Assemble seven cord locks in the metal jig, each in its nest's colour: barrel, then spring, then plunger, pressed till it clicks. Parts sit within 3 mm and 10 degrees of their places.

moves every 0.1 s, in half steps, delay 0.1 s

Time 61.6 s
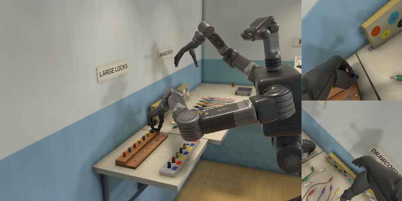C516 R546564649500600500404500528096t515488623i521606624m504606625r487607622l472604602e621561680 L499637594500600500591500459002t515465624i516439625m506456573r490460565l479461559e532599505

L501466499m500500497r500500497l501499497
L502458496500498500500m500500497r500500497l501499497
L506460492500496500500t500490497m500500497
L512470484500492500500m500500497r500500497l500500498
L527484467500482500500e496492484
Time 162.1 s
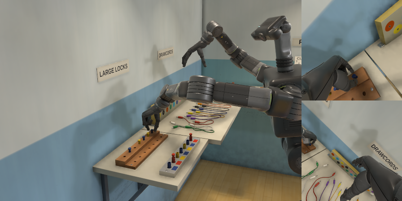C516 R557564646500600500404500529096t515488623i521606624m504606625r487607622l472604602e632561677 L493632584500600500590500457011t515471625i515435626m506457574r490460566l478461559e540563500

L501500499t500494500i500506500
Lt500494500i501506500
L501498499t500494500i501506500
Lt500497499i500503499
L500490497t501493497i501507497m500500499r500499499l501500499
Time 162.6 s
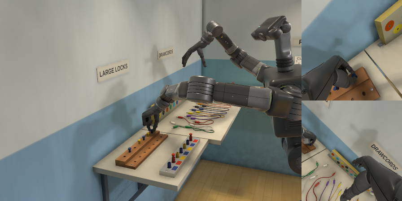C516 R557564646500600500404500529096t515488623i521606624m504606625r487607622l472604602e632561677 L494632584500600500590500457001t515465626i516441627m506456574r490460566l478461559e540563500

L501482499t502488495i502511495m500500497r500500497l501500497
L501468499i502511496
L506464495t501487496i502511496m500500497r500500497
L516468485t501488496m500500497r500500497l501500497
L531478474m500500497r500500497e505472473
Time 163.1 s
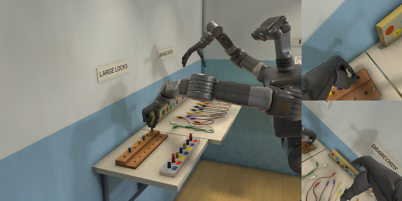C516 R557564647500600500404500529096t515488623i521606624m504606625r487607622l472604602e632561677 L494627583500600500590500457000t515464624i516442625m506456571r490460562l479461556e541561499

L553488457m500500497r500500497
L572494442501498501500m500500497r500500497l500500498
L583500431
L586500429500498500500m500500497r500499498l500499498e513478431
L588498430500498500500
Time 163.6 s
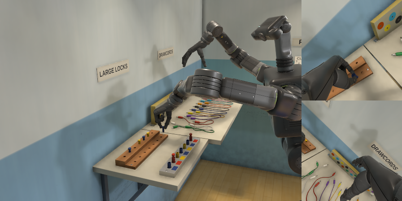C516 R557564646500600500404500529096t515488623i521606624m504606625r487607622l472604602e632561677 L510625571499600501590502457000t515464624i516442625m506456567r491460558l479461553e542554485

L588498430500498500500m500500497l500499499
L586498431500498500500m500499498r499499499l500499499
L581500434500498500500e518494446
L563500450
L542498466t502488496r500498499l500499499
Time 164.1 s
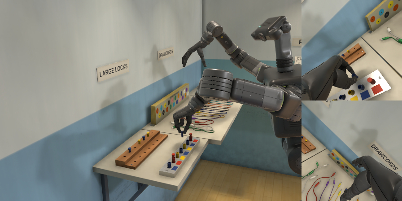C516 R557564646500600500404500529096t515488623i521606624m504606625r487607622l472604602e632562677 L531625554497600502591503459001t515464624i516442625m507455563r490459557l479459551e547552469

L522504482
L507504493
L501504499
hold
hold
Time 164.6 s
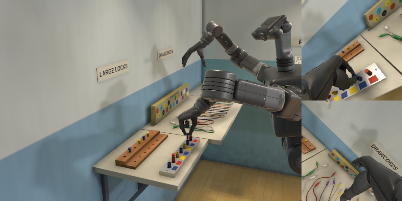C516 R557564646500600500404500529096t515488623i521606624m504606625r487607622l472604602e632561677 L534626551498600501591503459001t515464624i516442625m507455563r490457556l478458550e548552465

hold
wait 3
L503498497501498501500
L506500495506496503500
L506502495507496505500
L503506494
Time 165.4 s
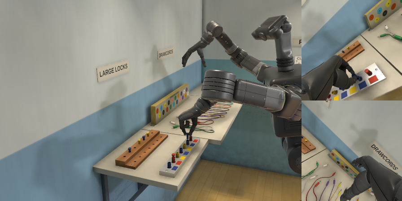C516 R557564646500600500404500529096t515488623i521606624m504606625r487607622l472604602e632561677 L535626551497600503592504460001t515464624i516442625m507455563r490457556l478458550e548552465

L500510497
L500510497
L501510499
L501508499
L501510499
